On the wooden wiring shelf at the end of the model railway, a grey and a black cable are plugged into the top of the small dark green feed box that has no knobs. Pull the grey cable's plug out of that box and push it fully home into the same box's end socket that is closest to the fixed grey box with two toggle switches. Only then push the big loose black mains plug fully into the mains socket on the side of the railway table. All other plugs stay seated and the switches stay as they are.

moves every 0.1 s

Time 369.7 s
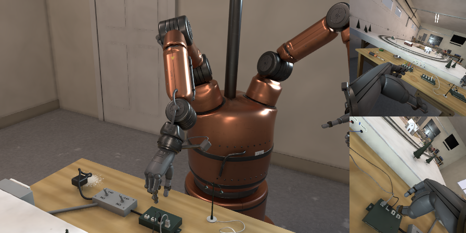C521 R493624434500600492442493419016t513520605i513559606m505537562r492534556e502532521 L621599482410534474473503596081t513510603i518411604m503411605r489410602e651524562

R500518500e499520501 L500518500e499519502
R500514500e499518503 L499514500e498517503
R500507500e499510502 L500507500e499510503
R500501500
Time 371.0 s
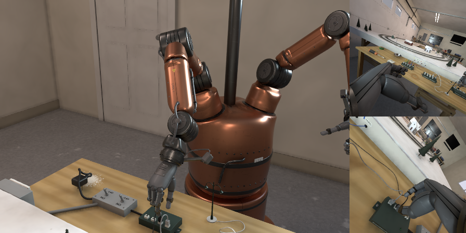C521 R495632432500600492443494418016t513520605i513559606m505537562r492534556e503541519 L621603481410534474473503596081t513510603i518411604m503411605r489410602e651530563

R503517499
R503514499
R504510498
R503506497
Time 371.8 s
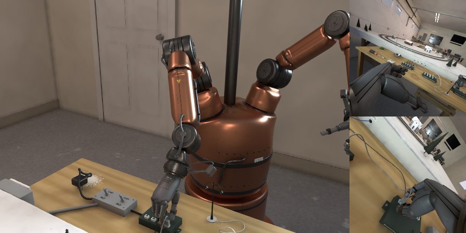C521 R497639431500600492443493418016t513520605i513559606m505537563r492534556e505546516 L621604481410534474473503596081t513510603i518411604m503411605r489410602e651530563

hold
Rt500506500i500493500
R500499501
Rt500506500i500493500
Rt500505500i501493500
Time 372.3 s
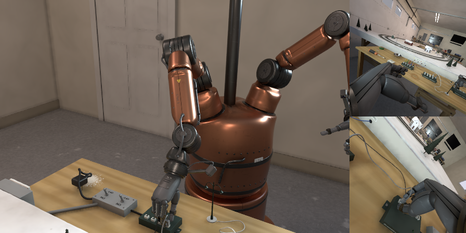C521 R497639431500600492443493418007t513525605i513552606m505537563r492534556e505546516 L621604481410534474473503596081t513510603i518411604m503411605r489410602e651530563

Rt500505500i501493500
Rt500505500i501493500
Rt500505500i501494499
Rt500505500i500498499
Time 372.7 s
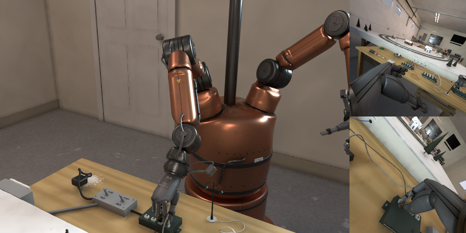C521 R497639431500600492443493418000t513530605i513548607m505537563r492534556e505546516 L621604481410534474473503596081t513510603i518411604m503411605r489410602e651530563

hold
R500500501t500506498i501490497m500500499r500500499
Rt501511496i503484495m500500497r500500498
Rt502515493i504479492r500500497
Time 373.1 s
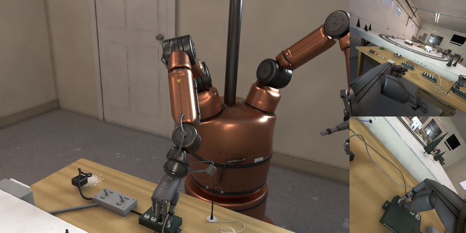C521 R497639431500600492443493418000t513532605i513548606m505537562r492534555e505546516 L621604481410534474473503596081t513510603i518411604m503411605r489410602e651530563

Rm500500497
Rt501515494m500500497r500500498
Rr500500498
Rm500500497r500500498
hold
Rm500500497r500500498
hold
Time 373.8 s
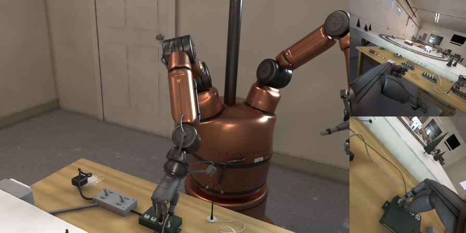C521 R497639431500600492443493418000t513532604i513546606m505537555r492534550e505546516 L621604481410534474473503596081t513510603i518411604m503411605r489410602e651530563

hold
Rm500501498r500501498
R500498501
R500496501
R500495501
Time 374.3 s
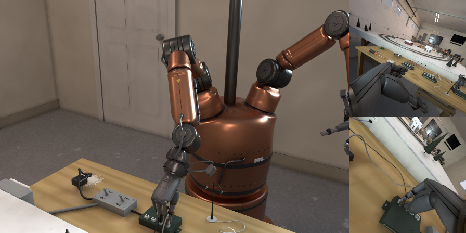C521 R497639431500600492443494418000t513532604i513546606m505538553r492535548e505546516 L621604481410535474473503596081t513510603i518411604m503411605r489410602e651530563

R500492501r500501499
R500490501
R500488501
R501489501
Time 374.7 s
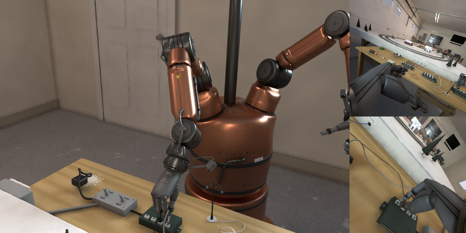C521 R497636431500600492443493418000t511532604i514546606m505538553r492536547e504544517 L621603482410534474473503596081t513510603i518411604m503411605r489410602e651530563

R500488499
R499483500
R496476503499500500500
R490478507498501501500
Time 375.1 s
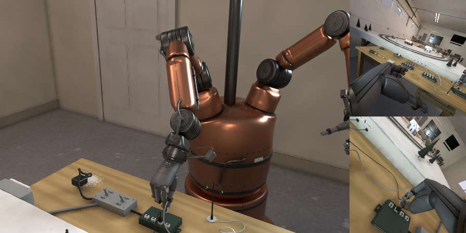C521 R496628432500600491443492418000t510532604i514546606m505538553r492536547e503540520 L621604481410534474473503596081t513510603i518411604m503411605r489410602e651530563

R481486512498502502500
R475496516497502502500
R473501517497502502500
R478508514498502501500
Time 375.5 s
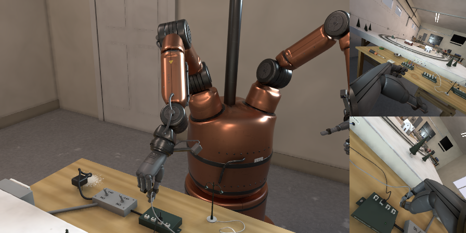C521 R486626438497599487441488421000t510532604i514546606m505538553r492536547e501535525 L621604481410534474473503596081t513510603i518411604m503411605r489410602e651530563

R486518509498502501500
R494524504
R498523501
R500517500
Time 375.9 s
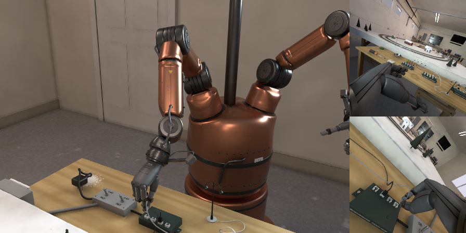C521 R483635440496599486440486421000t510532604i514546606m505538553r492536547e500539522 L621604481410534474473503596081t513510603i518411604m503411605r489410602e651530563

R500510501
R500504501
R500501500
hold
hold
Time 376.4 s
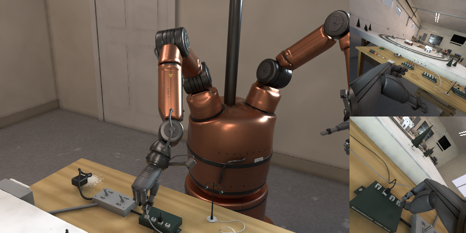C521 R483637440496599486440486421000t510532604i514546606m505538553r492536547e499540521 L621604481410534474473503596081t513510603i518411604m503411605r489410602e651530563

hold
R500500501498505498500
R499500501495509495500
R499500501494511493500
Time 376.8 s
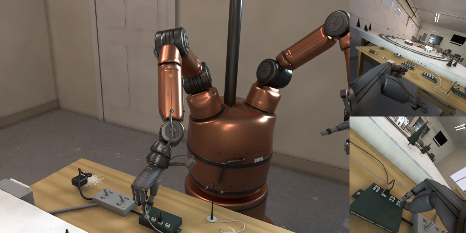C521 R483638440498598483434486426000t510532604i514546606m505538553r492536547e499540521 L621604481410534474473503596081t513510603i518411604m503411605r489410602e651530563

R499499501494511493500
R499500501494511494500
R500500501495510495500
R500500501497506497500
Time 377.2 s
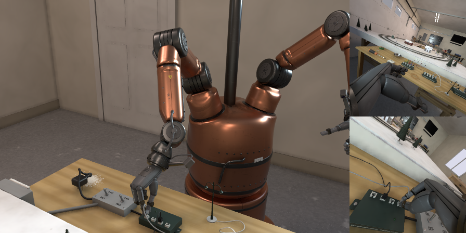C521 R483638440504596474421487440000t510532604i514546606m505538553r492536547e498541521 L621604481410534474473503596081t513510603i518411604m503411605r489410602e651530563

hold
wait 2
R501500500
R501501500
hold
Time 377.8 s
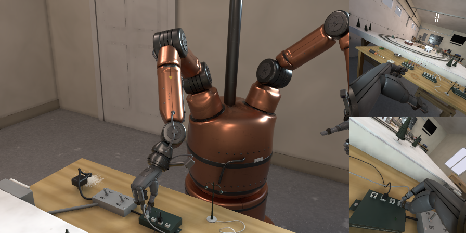C521 R483638440504596473421487440000t510532604i514546606m505538553r492536547e498541521 L621604481410534474473503596081t513510603i518411604m503411605r489410602e651530563

hold
R500501500
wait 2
R500501500
R500502500
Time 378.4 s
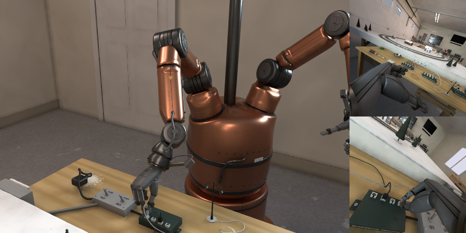C521 R483638440504596473421487440000t510532604i514546606m505538553r492536547e498541521 L621604481410534474473503596081t513510603i518411604m503411605r489410602e651530563

hold
hold
R500501500
R500500500
R500500501
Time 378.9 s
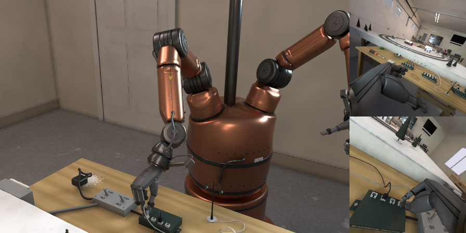C521 R483638440504596473421487440000t510532604i514546606m505538553r492536547e498541521 L621604481410534474473503596081t513510603i518411604m503411605r489410602e651530563

hold
hold
R500501500
hold
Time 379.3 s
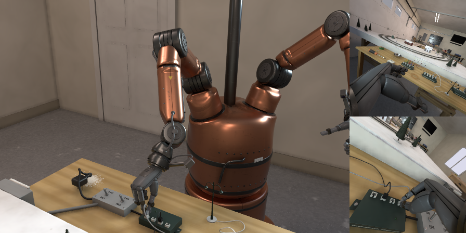C521 R483638440504596473421487440000t510532604i514546606m505538553r492536547e498541521 L621604481410534474473503596081t513510603i518411604m503411605r489410602e651530563

R500502500
hold
hold
R500500500
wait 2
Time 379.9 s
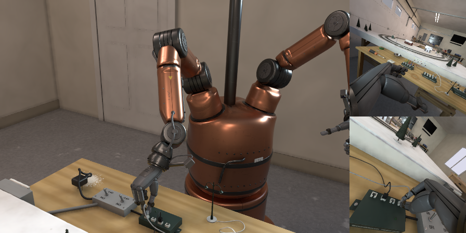C521 R483638440504596473421487440000t510532604i514546606m505538553r492536547e498541521 L621604481410534474473503596081t513510603i518411604m503411605r489410602e651530563

R501500500
hold
hold
hold
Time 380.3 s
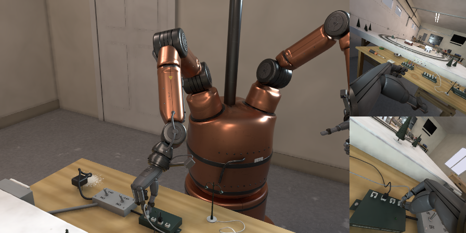C521 R484638440504596473421487440000t510532604i514546606m505538553r492536547e498541521 L621604481410534474473503596081t513510603i518411604m503411605r489410602e651530563

hold
R500500500
hold
hold
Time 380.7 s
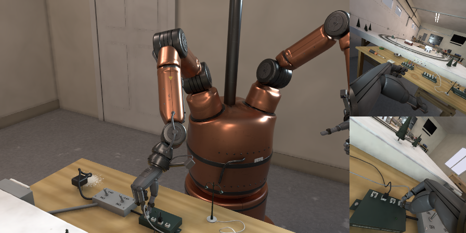C521 R483638440504596473421487440000t510532604i514546606m505538553r492536547e498541521 L621604481410534474473503596081t513510603i518411604m503411605r489410602e651530563

R500501500
hold
hold
hold
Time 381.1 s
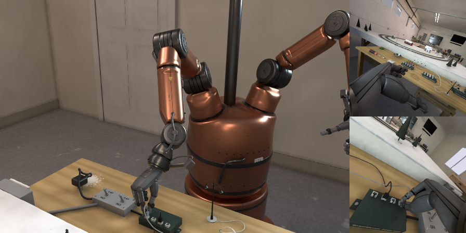C521 R483639440504596473421487440000t510532604i514546606m505538553r492536547e498542521 L621604481410534474473503596081t513510603i518411604m503411605r489410602e651530563

R500500501
hold
R500501500502500503500
R501501500505500507500
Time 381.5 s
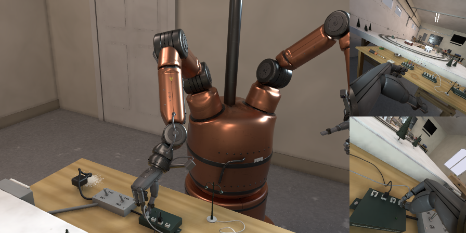C521 R483639440501597475421486440000t510532604i514546606m505538553r492536547e498542521 L621603481410534474473503596081t513510603i518411604m503411605r489410602e651530563

R502501500506500509500
R502502500505500508500
R501504500503500505500
R500507500
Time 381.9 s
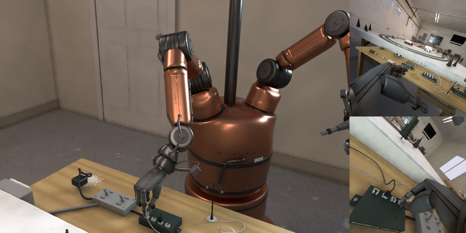C521 R484639440492598481423482439000t510532604i514546606m505538553r492536547e502543518 L621603482410534474473503596081t513510603i518411604m503411605r489410602e651530563

R500509500
R500511501 L499500500
R500510501501500500500
hold
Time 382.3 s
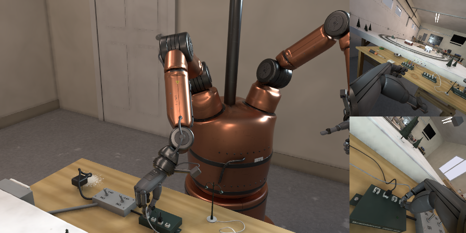C521 R484640440491598480423481439000t510533604i513546606m505538553r492536547e502544518 L621604482410534474473503596081t513510603i518411604m503411605r489410602e651530563

R500505501
R500502501
R500499501
R500497501
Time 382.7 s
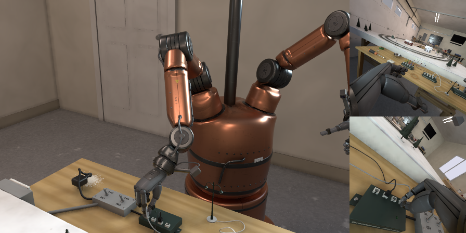C521 R484639440492598481423482439000t510532604i513546606m505538553r492536547e502543518 L620604481410534474473503596081t513510603i518411604m503411605r489410602e651530563

R500497501
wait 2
Rt504512496i503484494
R500499501t503502499i501495498m500499504r500499503
Rt503492500i500508499m500500506r500498507
R500498500t502488500i499512499m500498507r500499506
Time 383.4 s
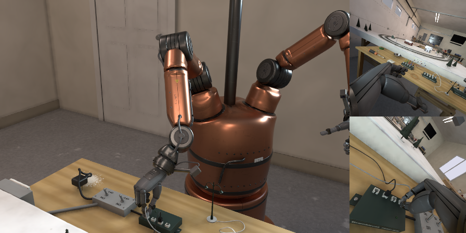C521 R484639440492598481423482439000t511531604i514548606m505537556r492534550e502543518 L620604481410534474473503596081t513510603i518411604m503411605r489410602e651530563

R500492500t502487500i499513498r500499505
R500486501t500492500i499509499m500499503r500500503
R499486501t500497500i499503500m500500502
R499487501i500500501
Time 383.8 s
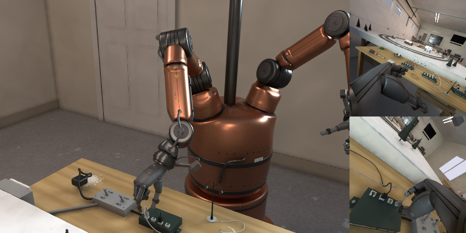C521 R484635440492598481423482439016t513519604i513560605m505536561r492534555e502541520 L620604482410534474473503596081t513510603i518411604m503411605r489410602e651530563

R499481501
R498474502500499500500
R495470504501495500500
R494469505501491501500
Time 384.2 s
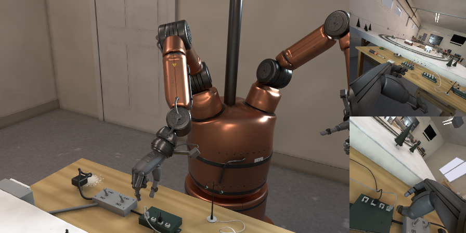C521 R483627440492598481424482438016t513519604i513559605m505536562r492534555e501534525 L620604481410534474473503596081t513510603i518411604m503411605r489410602e651530563

R492470507501489501500
R491473508501488501500
R492480506501490501500
R495487504501494500500
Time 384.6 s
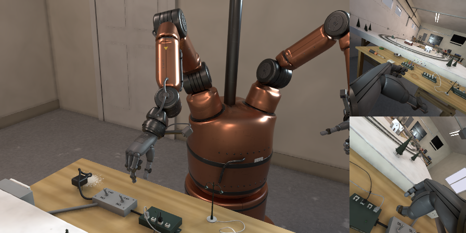C521 R479614443494598482436482425016t513519604i513559605m505536562r492534555e497527534 L620603482410534474473503596081t513510603i518411604m503411605r489410602e651530563

R498494501501497500500
hold
R500500500
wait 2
Rt500497501i500504501m500500504r500500501
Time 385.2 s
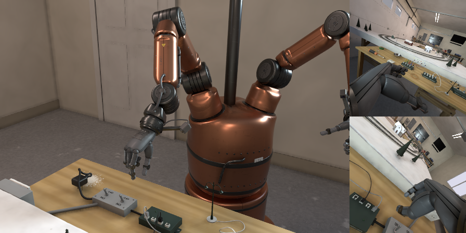C521 R479613444494598482438483423016t513519604i513559605m505536562r492534555e497526535 L620604482410534474473503596081t513510603i518411604m503411605r489410602e651530563

Rt500488502i501514502m499505520r500499512
Rt500478501i502523500m498524537r499508532
Rt500475499i505525498m498544538r497538545
Rt500481497i504517497m497544524r497552535
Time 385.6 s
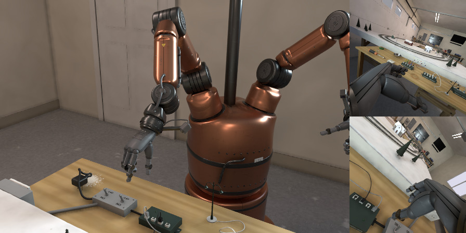C521 R479613444494598482438483423044t512504606i514576607m503546591r491534577e497526535 L620604482410534474473503596081t513510603i518411604m503411605r489410602e651530563

Rm501534507r499547516
Rm501517500r500526501
Rr501511498
hold
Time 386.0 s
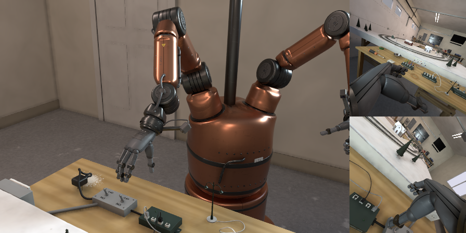C521 R479613444494598482438483423081t512490603i517589604m504589605r489588603e497526535 L620604482410534474473503596081t513510603i518411604m503411605r489410602e651530563

Rm500501500
hold
hold
R498500498499499500500
R494500495499496500500
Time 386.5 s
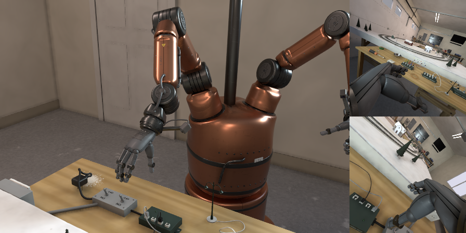C521 R479613444494598482439482423081t512490603i517589604m504590605r490590602e496526535 L620604482410534474473503596081t513510603i518411604m503411605r489410602e651530563

R489500492499493500500
R485501489499491500500
R481501487498489501500
R478501486498486502500
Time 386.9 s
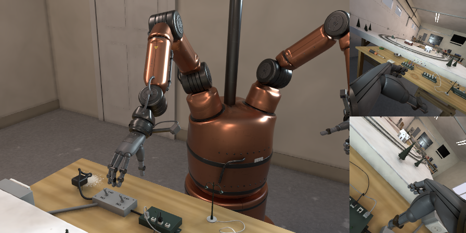C521 R473613439496598479449480416081t512490603i517589604m504590605r490590602e493529533 L620604482410534474473503596081t513510603i518411604m503411605r489410602e651530563

R474501488498483503500
R471500490498481504500
R470501494499479505500
R469502499499477506500
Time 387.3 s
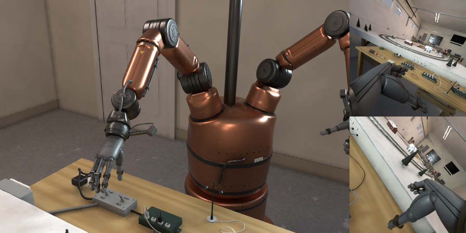C521 R461614434497597476476476406081t512490603i517589604m504590605r490590602e489535530 L620604482410534474473503596081t513510603i518411604m503411605r489410602e651530563

R467503505500476507500
R467504512501475507500
R469506519503474507500e482519498
R470507526504473507500e483520499
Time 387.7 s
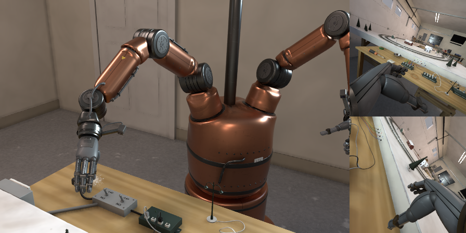C521 R447616439496597477514478404081t512490603i517589604m504590605r490590602e481542530 L620604482410534474473503596081t513510603i518411604m503411605r489410602e651530563

R473508532505473506500e482519501
R475508537506474505500e482518503
R477508540507475504500e483519503
R481507542508477503500
